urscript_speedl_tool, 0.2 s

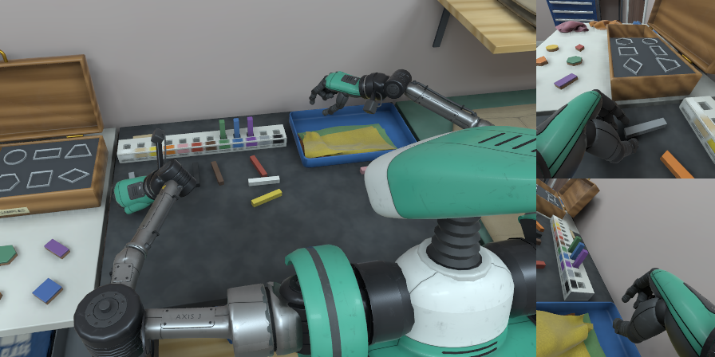R 145 689 949, -41 88 24, -77 -48 43, 17, tips 15 24 124, 15 69 126, 6 43 74, -10 40 66, -21 39 59. L -323 774 708, -19 78 59, 95 0 31, 14, tips 15 -26 125, 15 -67 126, 6 -44 74, -10 -41 66, -22 -39 59. Base. Camera 1593, 1 72 70, 100 -1 0

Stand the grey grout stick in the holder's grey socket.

speedl(in_tool([0.000, 0.000, 0.000, 0.00, 0.00, 0.00]), a=5) # right
rq_move(210) # right
set_thumb([0.000, 0.000, 0.000]) # right
set_index([0.000, 0.000, 0.000]) # right
set_middle([0.000, 0.000, 0.000]) # right
set_ring([0.000, 0.000, 0.000]) # right
set_little([0.000, 0.000, 0.000]) # right
speedl(in_tool([-0.008, -0.001, 0.012, 0.00, 0.00, 0.00]), a=5) # left
rq_move(217) # left
set_thumb([0.000, 0.000, 0.000]) # left
set_index([0.000, 0.000, 0.000]) # left
set_middle([0.000, 0.000, 0.000]) # left
set_ring([0.000, 0.000, 0.000]) # left
set_little([0.000, 0.000, 0.000]) # left
set_base([0.000, 0.000, 0.00])
